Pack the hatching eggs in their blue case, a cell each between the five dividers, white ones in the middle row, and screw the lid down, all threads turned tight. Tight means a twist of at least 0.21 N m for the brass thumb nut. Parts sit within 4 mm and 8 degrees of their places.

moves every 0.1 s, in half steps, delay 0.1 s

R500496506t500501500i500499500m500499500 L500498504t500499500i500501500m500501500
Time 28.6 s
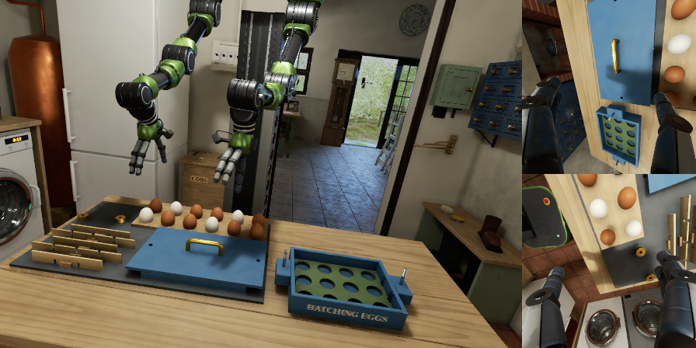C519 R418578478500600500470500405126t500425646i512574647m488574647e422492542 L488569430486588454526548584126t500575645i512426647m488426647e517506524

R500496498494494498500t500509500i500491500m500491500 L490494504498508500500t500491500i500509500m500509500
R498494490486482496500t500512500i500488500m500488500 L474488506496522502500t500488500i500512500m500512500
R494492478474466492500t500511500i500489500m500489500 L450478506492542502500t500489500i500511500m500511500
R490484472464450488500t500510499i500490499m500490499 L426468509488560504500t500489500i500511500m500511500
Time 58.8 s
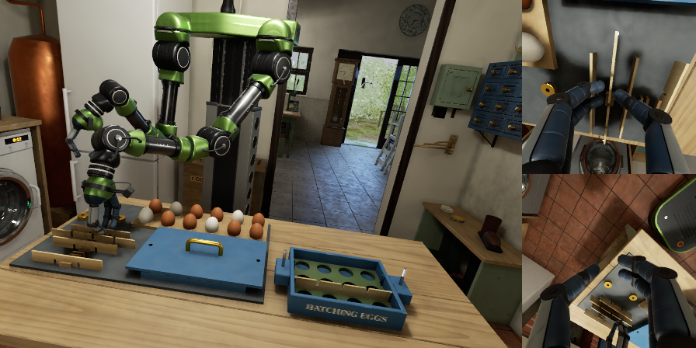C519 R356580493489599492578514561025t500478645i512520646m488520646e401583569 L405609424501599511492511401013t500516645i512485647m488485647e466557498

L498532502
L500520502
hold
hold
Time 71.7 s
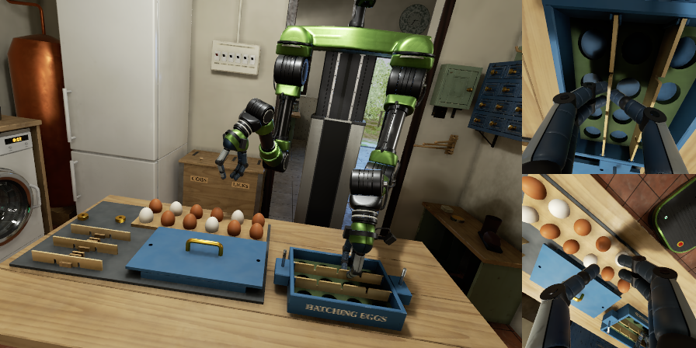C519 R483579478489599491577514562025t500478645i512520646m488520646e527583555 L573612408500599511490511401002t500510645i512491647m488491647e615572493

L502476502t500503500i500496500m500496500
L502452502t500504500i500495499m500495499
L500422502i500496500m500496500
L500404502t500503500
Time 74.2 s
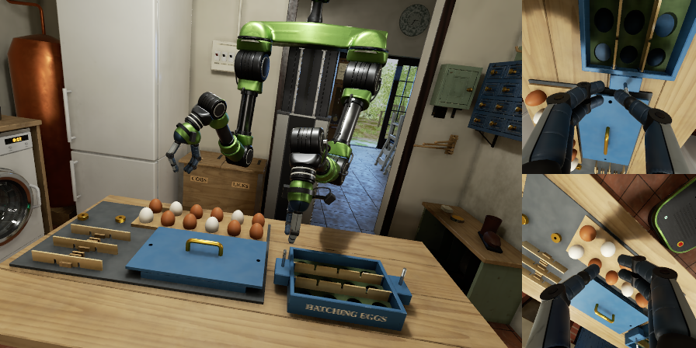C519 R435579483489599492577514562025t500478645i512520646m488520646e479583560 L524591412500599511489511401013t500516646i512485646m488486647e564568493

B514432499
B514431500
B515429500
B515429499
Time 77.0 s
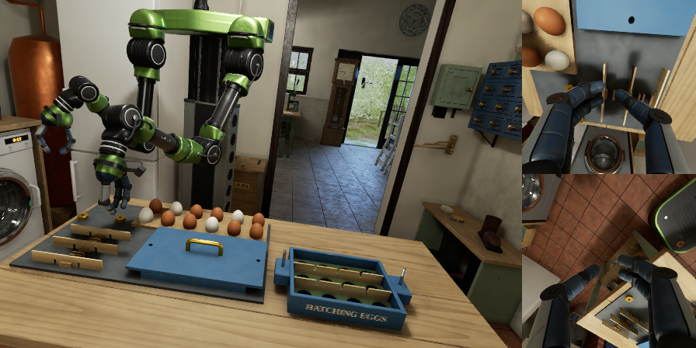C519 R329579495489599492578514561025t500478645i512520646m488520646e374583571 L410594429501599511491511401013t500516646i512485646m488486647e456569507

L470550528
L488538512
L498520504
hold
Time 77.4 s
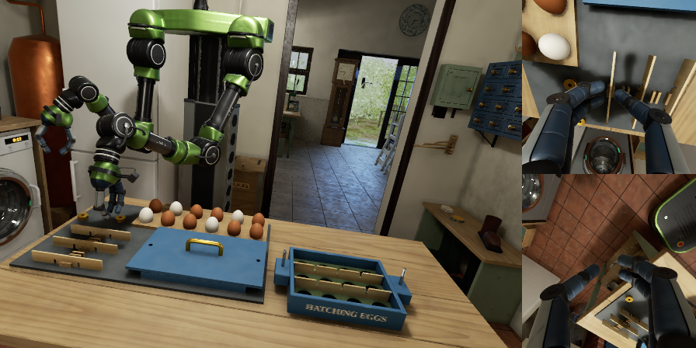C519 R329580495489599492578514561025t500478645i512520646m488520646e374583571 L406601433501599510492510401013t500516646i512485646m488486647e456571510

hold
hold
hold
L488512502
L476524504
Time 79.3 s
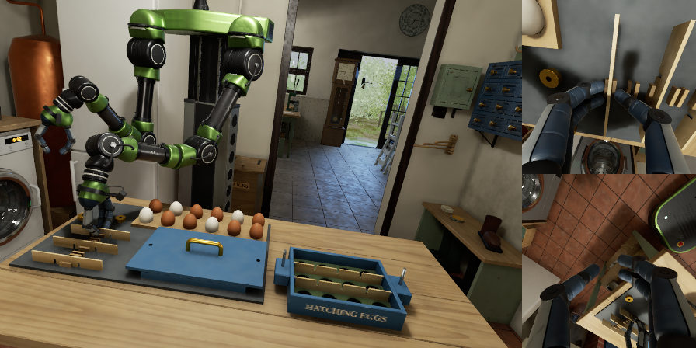C519 R329580495489599492578514561025t500478645i512520646m488520646e374583571 L397615434501599511492511401009t500513646i512487646m488487647e453570511

Lt500494500i500505500m500506500
Lt500495500i500505500m500505500
Lt500499499i500505500m500501499
Lt500494497i500503499m500504498
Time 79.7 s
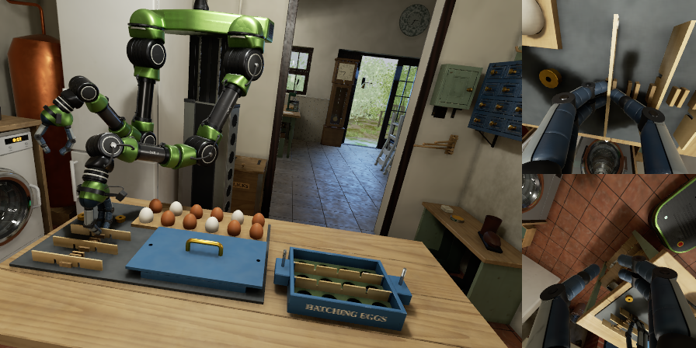C519 R329579495489599492578514561025t500478645i512520646m488520646e374583571 L397615433501599511492511401001t500509647i512491647m488491648e453570511

Lt500488494i500507496m500508496
Lt500483491i500510494m500513494
L502496502t500482491i500511494
L502476502t500484492m500513494
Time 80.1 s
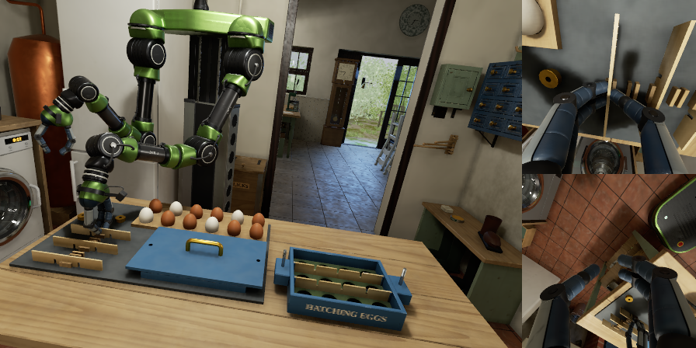C519 R329580495489599492578514561025t500478645i512520646m488520646e374583571 L397615433501599511492511401000t500508645i512492646m488492647e453570511

L502450502
L502416500
L508396500500498500500
L530388496500492500500
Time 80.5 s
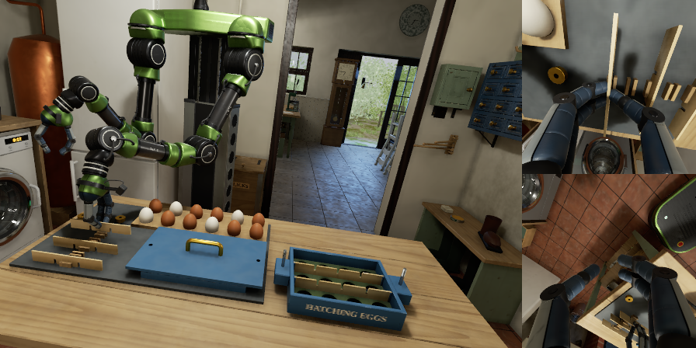C519 R329579495489599492578514561025t500478645i512520646m488520646e374583571 L397606433501599511492511401000t500508645i512492646m488492646e452569509

L560394489500484500500
L594414483502474498500
L622438477502466498500
L644462474502460498500
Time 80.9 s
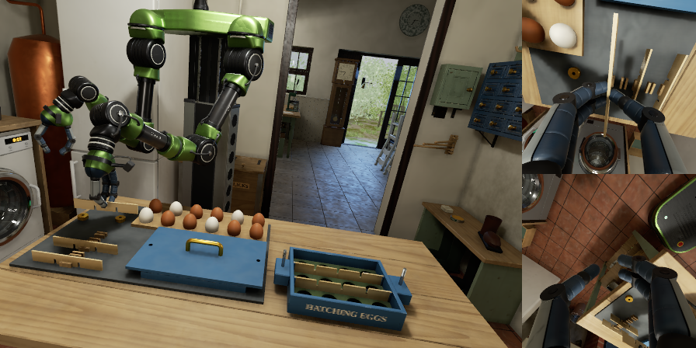C519 R329580495489599492578514561025t500478645i512520646m488520646e374583571 L407590431500599511502511401000t500508645i512492646m488492646e454569506

L656478472500456498500
L660490470500454498500
L662496470502452496500
L664498470502452496500
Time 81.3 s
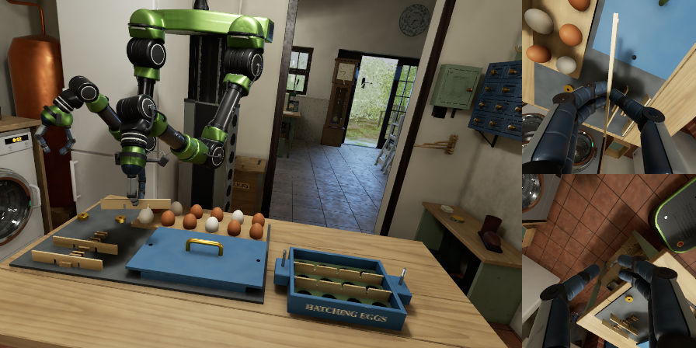C519 R329579495489599492578514561025t500478645i512520646m488520646e374583571 L433586426497599511527511404000t500508645i512492646m488492646e464571505

L656498470502456496500
L612500481500468498500
L562500491
hold
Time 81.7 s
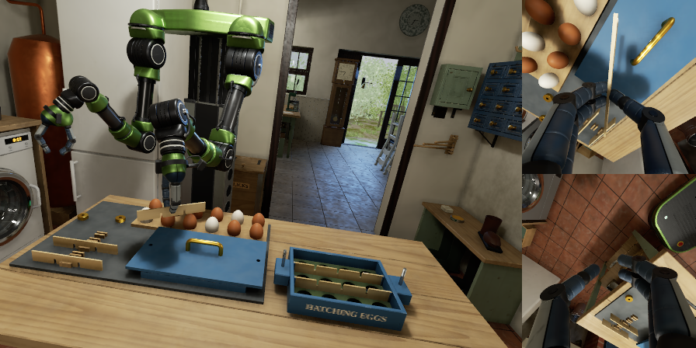C519 R329579495489599492578514561025t500478645i512520646m488520646e374583571 L455586422496599511548512413000t500508645i512492646m488492646e471571503

hold
hold
hold
L552498491500484498500
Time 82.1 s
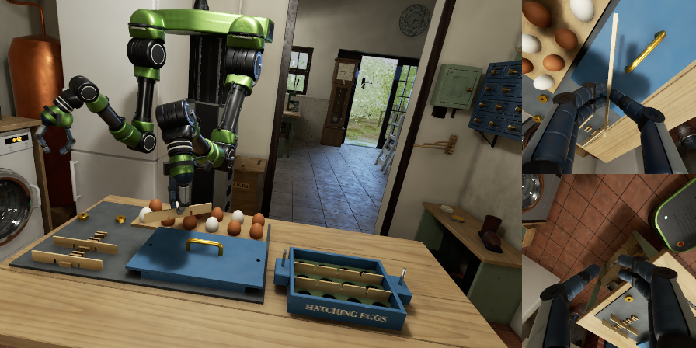C519 R329579495489599492578514561025t500478645i512520646m488520646e374583571 L457586422496599511549511414000t500508645i512492646m488492646e471571503

L604498481500470498500
L648498472502458498500
L662500470502454500500
L664500470502452498500
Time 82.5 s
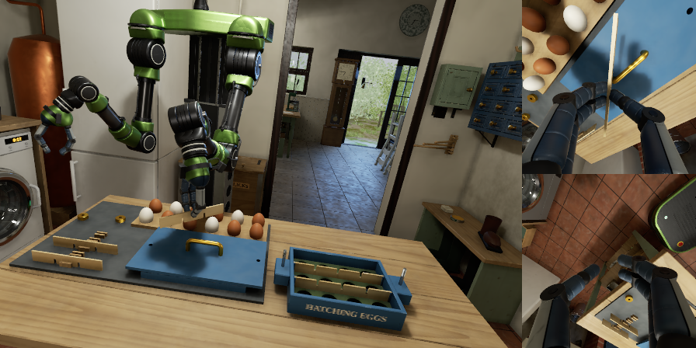C519 R329579495489599492578514561025t500478645i512520646m488520646e374583571 L473586418495599511563511423000t500508645i512492646m488492646e477570500

L664498470500452498500
L664498470500454498500
L662496470500454498500
L660498472502454498500
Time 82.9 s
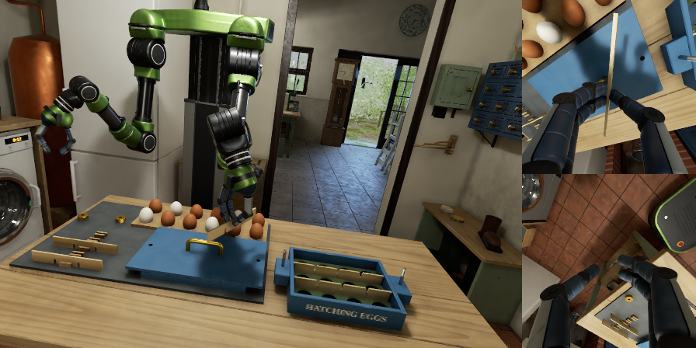C519 R329579495489599492578514561025t500478645i512520646m488520646e374583571 L500586413493599510581512443000t500508645i512492646m488492646e487566494

L658500472500454498500
L650504474500456498500
L640508476500460498500
L626514479500464498500t500485493i500512495
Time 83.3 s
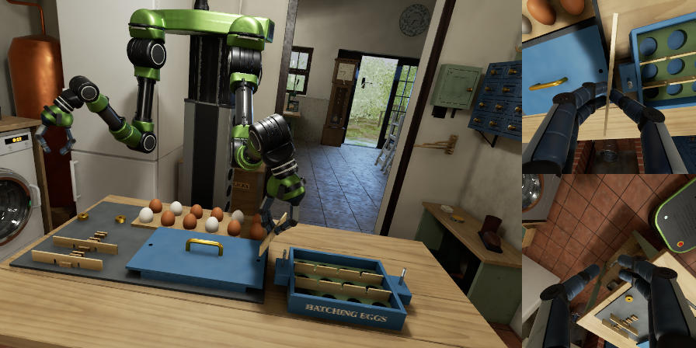C519 R329579495489599492578514561025t500478645i512520646m488520646e374583571 L526587408490599509593512466000t500508645i512492646m488492646e498559487

L612520481500468498500
L596528485500472498500
L580536487500476498500
L558542491500482498500
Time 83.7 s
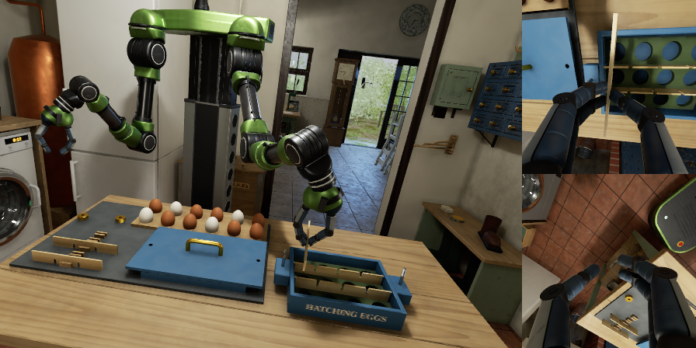C519 R329579495489599492578514561025t500478645i512520646m488520646e374583571 L544591404489599508598512484000t500508645i512492646m488492646e507553482

L538546496500488498500
L520546500
L508542502
L500528502
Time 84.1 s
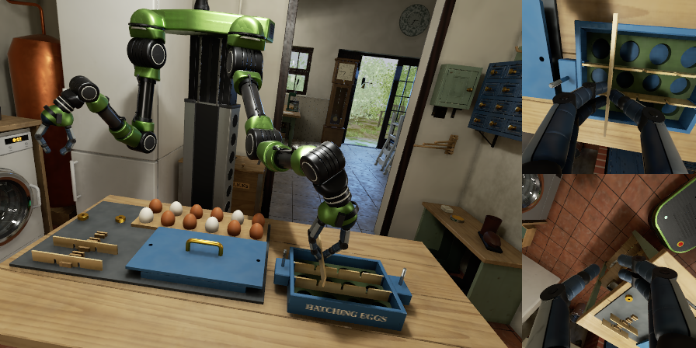C519 R329579495489599492578514561025t500478645i512520646m488520646e374583571 L551599403489599507599511490000t500508645i512492646m488492646e509551481

hold
hold
hold
hold
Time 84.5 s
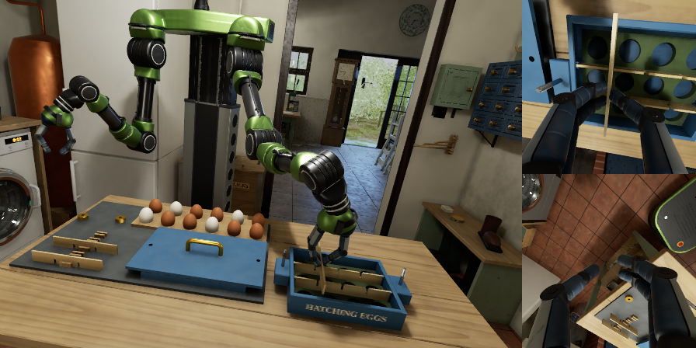C519 R329579495489599492578514561025t500478645i512520646m488520646e374583571 L551602403490599507599511491000t500508645i512492646m488492646e509551481

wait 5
L498496504
hold
hold
hold
L494498502
L490500502
hold
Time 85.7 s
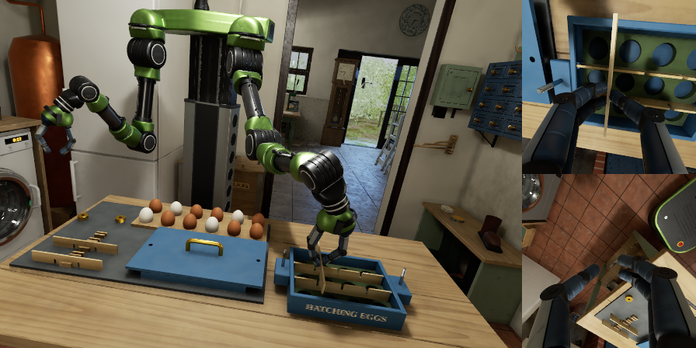C519 R329579495489599492578514561025t500478645i512520646m488520646e374583571 L550602403490599507599511491000t500508645i512492646m488492646e508551481

L494502502
L498502502
L498504502t500486494i500513494m500514494
L498504502
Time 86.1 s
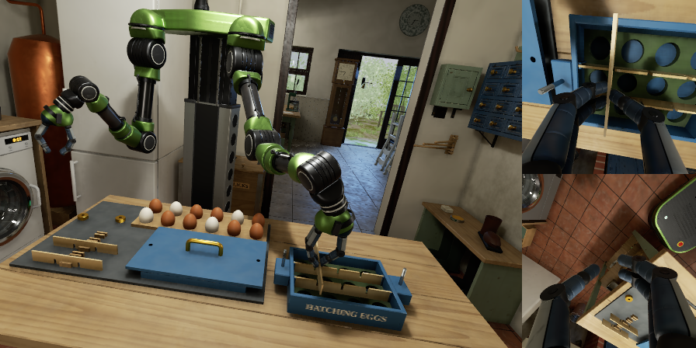C519 R329579495489599492578514561025t500478645i512520646m488520646e374583571 L550603403490599507599511490000t500508645i512492646m488492646e508552482

L498506502
L498508500
L498508496
L500508496
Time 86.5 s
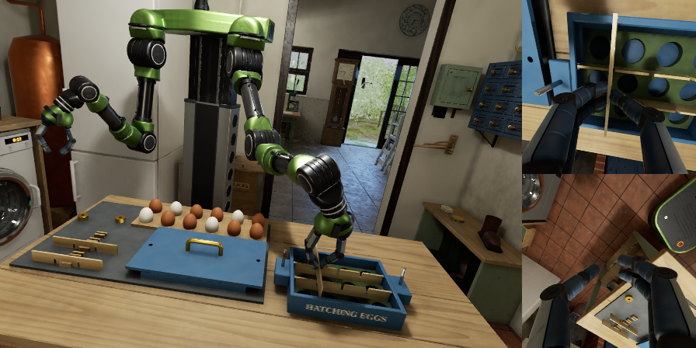C519 R329579495489599492578514561025t500478645i512520646m488520646e374583571 L550604402490599507599511491000t500508645i512492646m488493646e508551481

L500508498
L500506502
L498506502
L498506502
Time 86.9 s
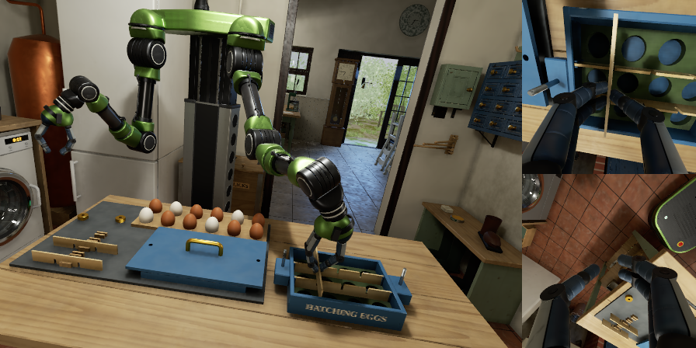C519 R329579495489599492578514561025t500478645i512520646m488520646e374583571 L550606402490599507599511491000t500508645i512492646m488493646e508551481

L498508502
L498508502
L498508502
hold
